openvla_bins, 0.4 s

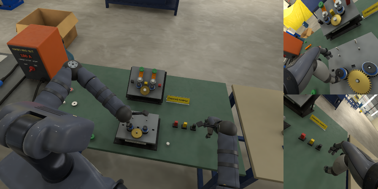R 345 193 929, -4 67 74, 21 -72 66, 48, tips 15 15 124, 24 78 126, 6 78 125, -10 40 65, -21 39 59. L -83 141 994, -4 67 74, 11 74 -67, 71, tips 18 2 124, 24 -84 125, 6 -84 125, -10 -40 66, -21 -39 60. Base. Camera 938, 4 -67 -74

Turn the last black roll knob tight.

128 128 128 128 128 128 128 128 128 128 128 128 128 128 128 128 128 128 128 128 128 128 149 124 133 128 128 128 156 127 122 128 128 128 128 128 128 128 128 128 128 128 128 128 128 128 128
